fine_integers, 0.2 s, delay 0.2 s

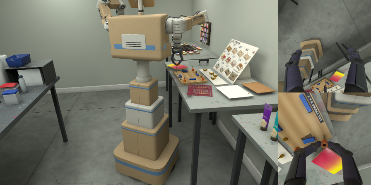R 305 -174 920, 1 1 -100, -4 100 1, 14, tips 0 -16 145, 0 14 146. L 392 429 1130, 0 0 -100, 99 -12 0, 126, tips 0 75 146, 0 -74 147. Base. Camera -1356 -729 1412, 80 46 -40, 47 -88 -6
30480,-17432,92028,-695,31329,128,1354,0,-1594,14527,0,1421,14599,39213,42881,113001,-23470,-20867,28,12610,0,7456,14602,0,-7401,14657,0,0,0

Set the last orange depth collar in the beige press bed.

30364,-17574,91303,-693,31424,159,8,0,-713,14209,0,188,14092,39213,42877,112998,-23460,-20859,16,12610,0,7456,14602,0,-7401,14657,17,0,0
